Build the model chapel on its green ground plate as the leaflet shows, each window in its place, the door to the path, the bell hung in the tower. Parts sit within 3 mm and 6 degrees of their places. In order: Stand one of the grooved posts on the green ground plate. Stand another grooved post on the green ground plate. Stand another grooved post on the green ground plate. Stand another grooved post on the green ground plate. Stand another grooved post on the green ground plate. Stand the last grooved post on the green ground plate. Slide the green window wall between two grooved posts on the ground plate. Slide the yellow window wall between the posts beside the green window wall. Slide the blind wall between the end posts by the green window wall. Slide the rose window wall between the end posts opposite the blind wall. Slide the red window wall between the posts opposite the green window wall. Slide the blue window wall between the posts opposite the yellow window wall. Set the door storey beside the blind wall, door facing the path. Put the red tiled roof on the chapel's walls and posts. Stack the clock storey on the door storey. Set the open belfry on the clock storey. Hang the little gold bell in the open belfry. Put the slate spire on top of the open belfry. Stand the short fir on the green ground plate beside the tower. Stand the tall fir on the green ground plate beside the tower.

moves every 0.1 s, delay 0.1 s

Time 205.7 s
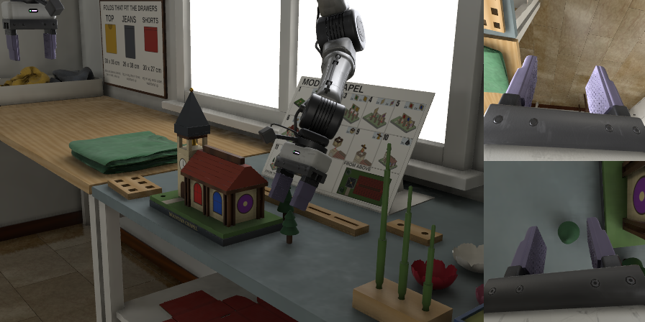C514 R523594521462588471439500579052e557515604 L393526559500600500420500440062e384488478

R500532500
R501526500
R501518500
R501509500
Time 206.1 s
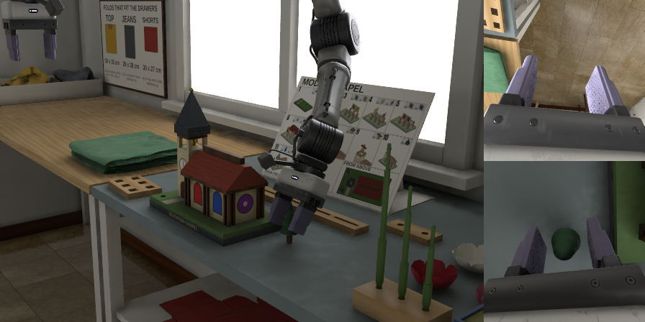C514 R523605521462588470438500579052e555516599 L393526559500600500420500440062e384488478

hold
R500500500
hold
R500500500500500500460
R500500500500500500460
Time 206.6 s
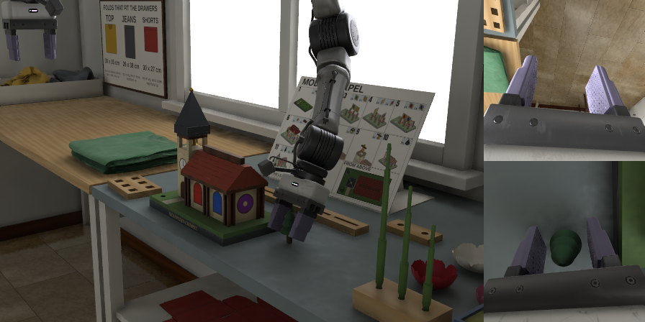C514 R523608521463588470438500579052e554516598 L393526559500600500420500440062e384488478

R500500500500500500460
R500500500500500500460
R500500500500500500462
hold
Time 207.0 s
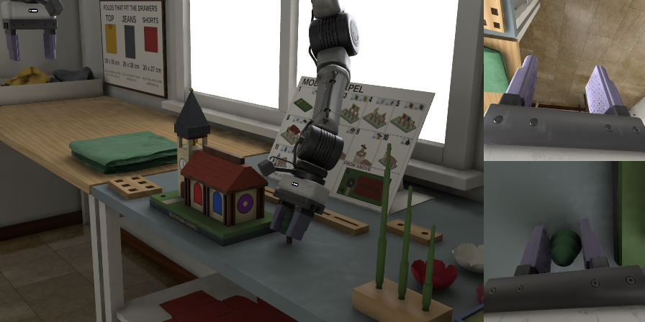C514 R523608521462588470438500579036e554516598 L393526559500600500420500440062e384488478

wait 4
R500490500e501500507
R499478500e504499514
R499465501e509497519
R497455500e510496521
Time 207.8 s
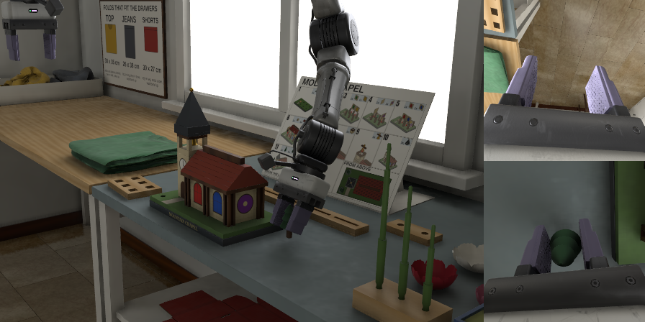C514 R523603521463588470438500579036e555516601 L393526559500600500420500440062e384488478

R493449500500495500500e504497524
R486447500500489500500e493499525
R477450501500484501500e479502524
R470455501500482501500e474503519
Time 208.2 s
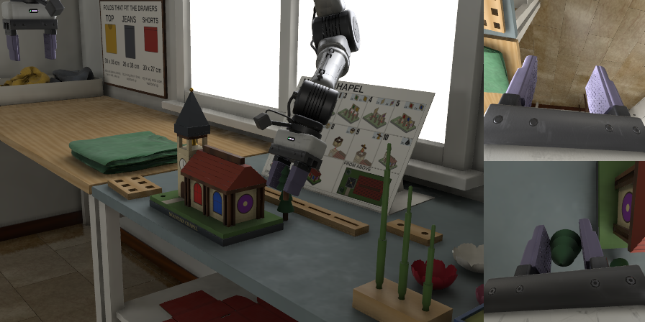C514 R519579521466588467430501572036e554515614 L393526559500600500420500440062e384488478

R460465501500479500500e464505515
R452475502500477500500
R446488503500475500500
R445498503500473500500
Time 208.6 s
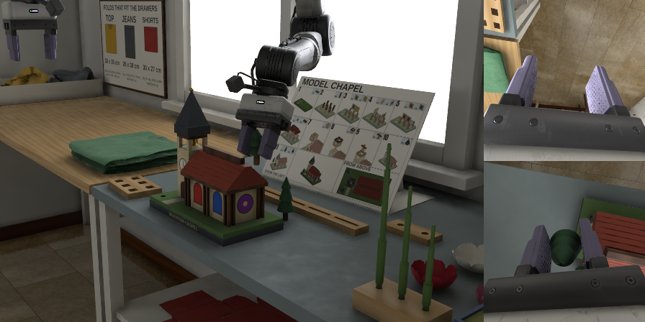C514 R501566522478588458411500546036e532517620 L393526559500600500420500440062e384488478

R446506504500472500500
R447509506500472500500
R448511510500471499500
R448511515500470499500e435474503
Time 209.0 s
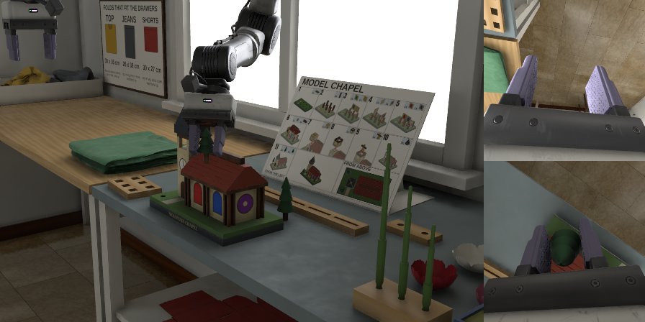C514 R481568524494588453401500512036e506513623 L393526559500600500420500440062e384488478

R450510522500470499500e458481499
R454510527500470500500e473487497
R458509534499470500500e474485499
R461508539499471500500e476485499
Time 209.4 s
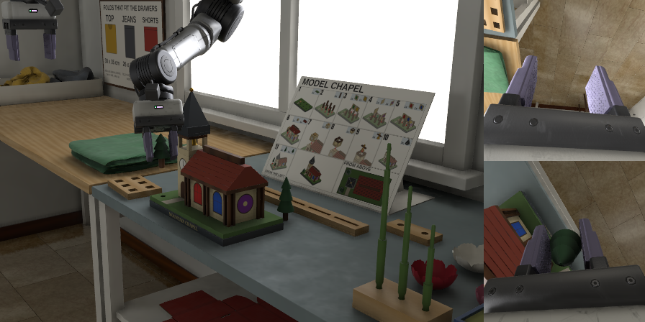C514 R458573534518588456407500463036e482503623 L393526559500600500420500440062e384488478

R467508545500471500500e482488500
R474508548500471500500
R478508551500473500500
R483507553500474500500
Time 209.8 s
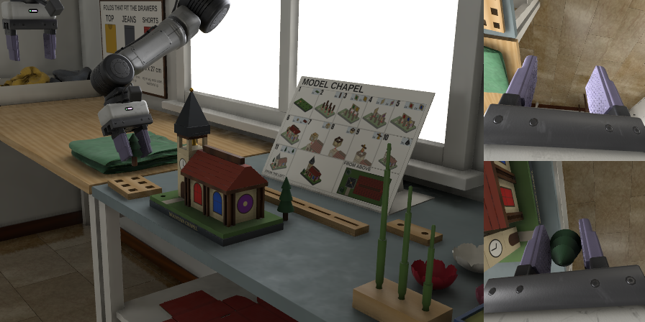C514 R445576551533588465427500431036e476498623 L393526559500600500420500440062e384488478

R500507550500476500500
R519507543500477501500
R536514528500479501500
R542522514501482500500
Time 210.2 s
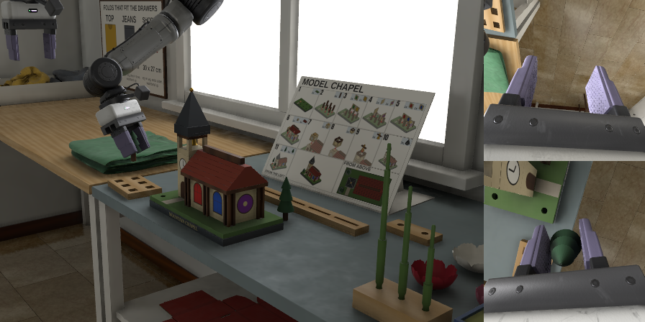C514 R446580574544588481460500408036e476495631 L393526559500600500420500440062e384488478

R532531504500487499500e518517491
R517534502500492500500
R507528501500496500500
R501518500
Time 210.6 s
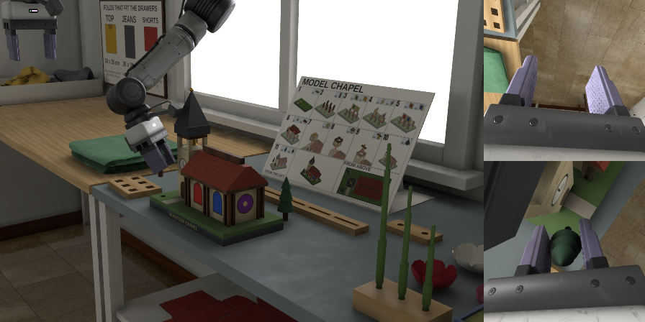C514 R458593576547588489476500403036e481501625 L393526559500600500420500440062e384488478

R500509500e504506491
R500503500e504504496
hold
hold
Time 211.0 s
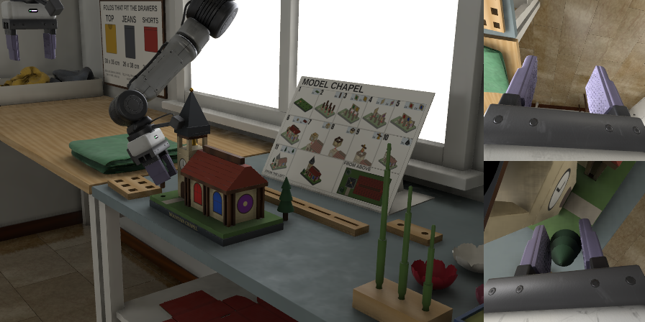C514 R458596576547588489477500403036e483503623 L393526559500600500420500440062e384488478

hold
R499506500
R499513499
R500512499
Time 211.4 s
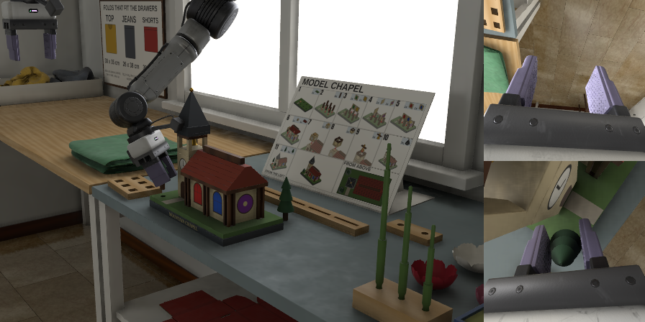C514 R458599576547588489477500403036e483504620 L393526559500600500420500440062e384488478

R501508500
R500506501
R499506500
R499506499
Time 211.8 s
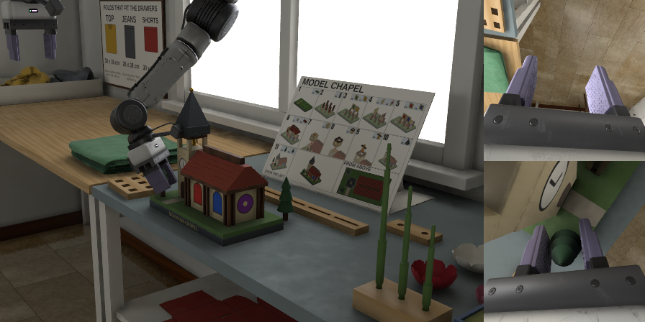C514 R458602576547588489477500403036e483504617 L393526559500600500420500440062e384488478

R500506500
R500504500
hold
hold
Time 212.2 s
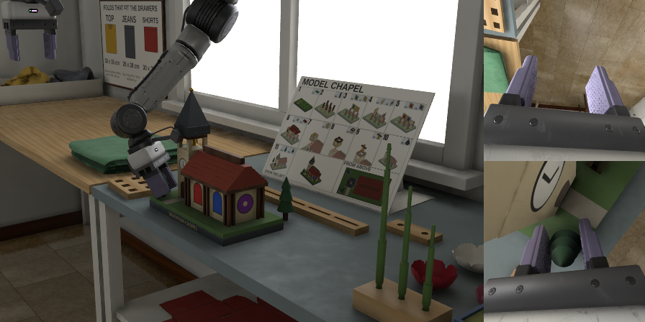C514 R458604576547588489477500403036e483505615 L393526559500600500420500440062e384488478

R500500500500500500512
hold
hold
hold
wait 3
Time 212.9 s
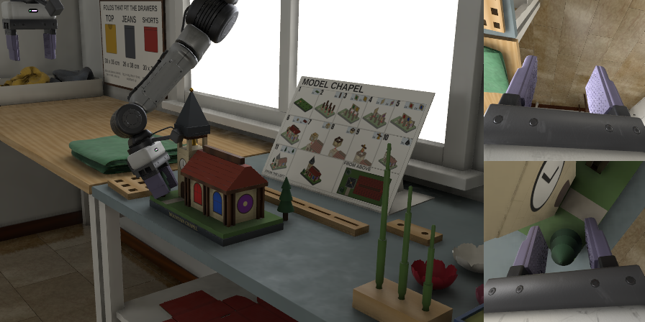C514 R458604576547588489477500403048e483505615 L393526559500600500420500440062e384488478

hold
hold
hold
hold
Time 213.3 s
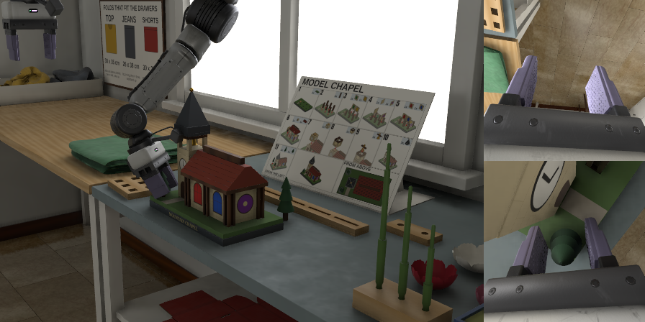C514 R458604576547588489477500403048e483505615 L393526559500600500420500440062e384488478

hold
R500490500
R500478500
R499465501
R500456500e496484537
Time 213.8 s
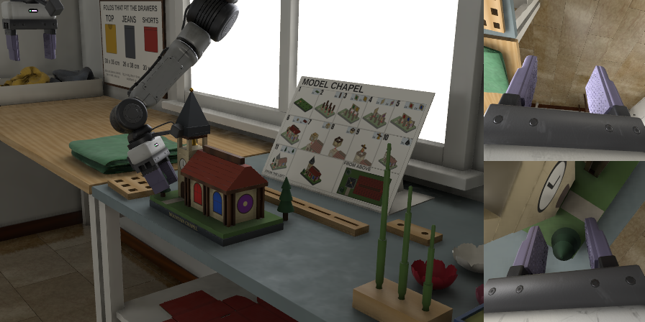C514 R458597576547588489477500403048e483503624 L393526559500600500420500440062e384488478

R500449501
R501447502
R503447503500502499500
R505447504500504499500
